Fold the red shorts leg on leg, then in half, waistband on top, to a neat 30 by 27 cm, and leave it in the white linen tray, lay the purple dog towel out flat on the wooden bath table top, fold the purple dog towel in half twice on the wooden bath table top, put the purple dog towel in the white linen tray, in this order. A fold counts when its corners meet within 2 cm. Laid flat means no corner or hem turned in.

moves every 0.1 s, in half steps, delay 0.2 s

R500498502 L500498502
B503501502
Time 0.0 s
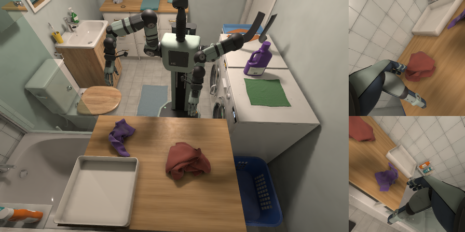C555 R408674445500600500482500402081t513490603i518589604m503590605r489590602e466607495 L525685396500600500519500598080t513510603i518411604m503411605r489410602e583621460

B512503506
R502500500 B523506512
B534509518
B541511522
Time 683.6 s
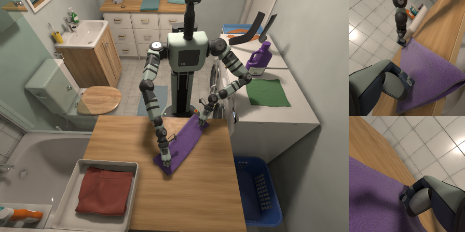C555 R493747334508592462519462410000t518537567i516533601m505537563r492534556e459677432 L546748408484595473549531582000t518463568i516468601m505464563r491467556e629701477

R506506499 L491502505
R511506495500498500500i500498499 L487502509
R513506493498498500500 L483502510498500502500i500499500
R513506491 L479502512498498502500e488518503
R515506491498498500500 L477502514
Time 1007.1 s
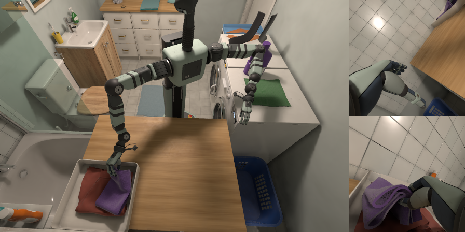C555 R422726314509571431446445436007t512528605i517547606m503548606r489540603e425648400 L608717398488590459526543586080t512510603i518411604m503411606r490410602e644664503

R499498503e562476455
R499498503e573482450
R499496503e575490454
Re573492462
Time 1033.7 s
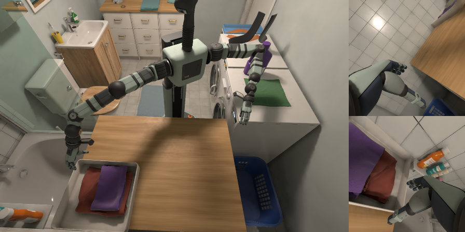C555 R375713329505599509454510412081t512489603i518589604m503590605r489590602e429649396 L608717398488590459526543586080t512510603i518411604m503411606r490410602e644663503

hold
hold
R502496503
hold
hold
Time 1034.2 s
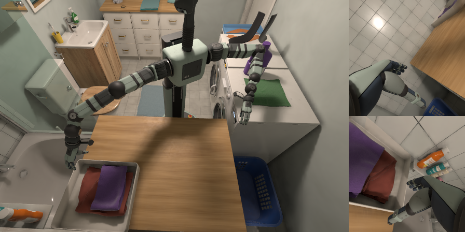C555 R375713328505599509454510412081t512489603i518589604m503590605r489590602e429649396 L608717398488590459526543586080t512510603i518411604m503411606r490410602e644663503

hold
R500498507499506498500
R499498510498510497500
R496496514498516492500
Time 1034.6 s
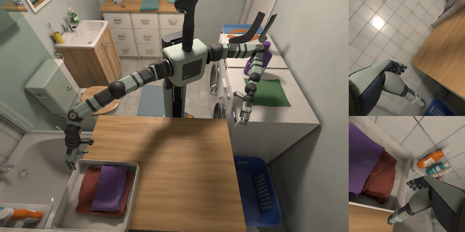C555 R375713329506599509452510413081t512489603i518589604m503590605r489590602e430648396 L608717398488590459526543586080t512510603i518411604m503411606r490410602e644663503

R495496519498520489500
R493498523496524486500
R493496523495528484500
R493496523496530486500
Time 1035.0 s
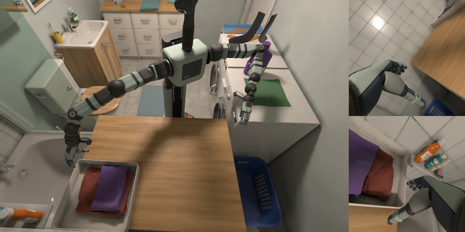C555 R374713332514599505441513420081t512489603i518589604m503590605r489590602e429646397 L608717398488590459526543586080t512510603i518411604m503411606r490410602e644663503

R493494523496530486500
R492496521495528484500
R493498523495528484500
R492498521496530486500
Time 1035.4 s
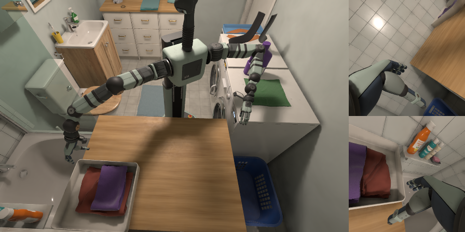C555 R373712336527596498426519435081t512489603i518589604m503590605r489590602e427643399 L608717398488590459526543586080t512510603i518411604m503411606r490410602e644663503

R492496521496530486500
R492496521495528484500
R492498518495528484500
R492498518498530485500
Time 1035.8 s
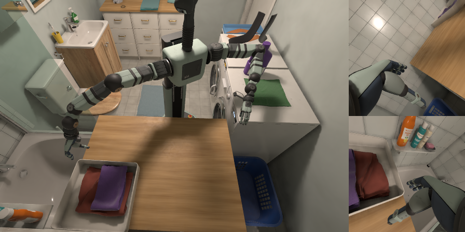C555 R371712340536592488416526452081t512489603i518589604m503590605r489590602e426641402 L608717398488590459526543586080t512510603i518411604m503411606r490410602e644663503

R491498519498530485500
R492498518495528484500
R491498517495528484500
R491498517496530486500
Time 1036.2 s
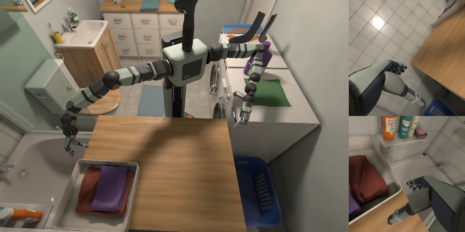C555 R369712343543587477411536471081t512489603i518589604m503590605r489590602e423640405 L608717398488590459526543586080t512510603i518411604m503411606r490410602e644663503

R491498517496530486500
R493498516496528486500
R491498517496528486500
R491498517495530484500
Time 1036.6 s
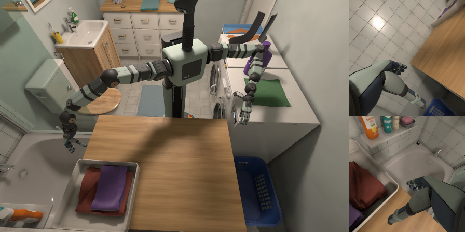C555 R367712345546581464412546490081t512489603i518589604m503590605r489590602e421639408 L608717398488590459526543586080t512510603i518411604m503411606r490410602e644663503

R491498517495530484500
R492498514496528486500e492506507
R492500514496528486500e495510503
R494500513496526486500e493508504
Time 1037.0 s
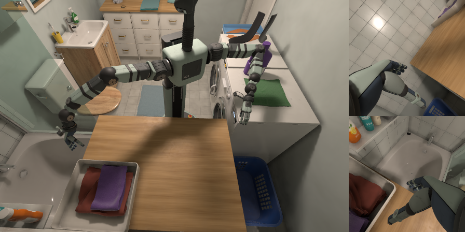C555 R364711348546574451418556508081t512489603i518589604m503590605r489590602e419639411 L608717398488590459526543586080t512510603i518411604m503411606r490410602e644663503

R493496511497522488500e494506506
R493496509498518492500e495506503
R497498506497512495500e498504501
R500498504498506497500
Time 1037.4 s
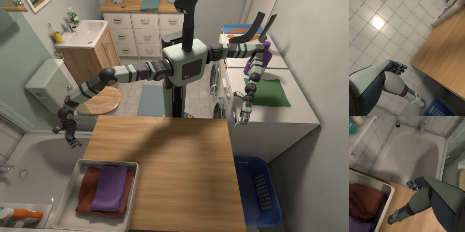C555 R363711349544570443425563519081t512489603i518589604m503590605r489590602e418640412 L608717398488590459526543586080t512510603i518411604m503411606r490410602e644663503

hold
hold
hold
R505492516
R510488529e513478495
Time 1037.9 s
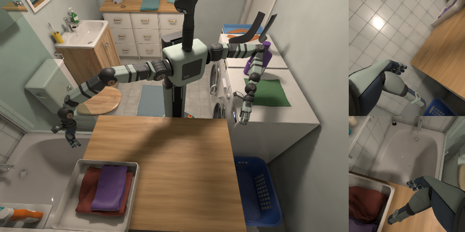C555 R362711350543568441427565522081t512489603i518589604m503590605r489590602e417641412 L608717398488590459526543586080t512510603i518411604m503411606r490410602e644663503

R516482539e520470491
R518480547e523466491
R519478549e525464492
R519480552500500500500e525468492
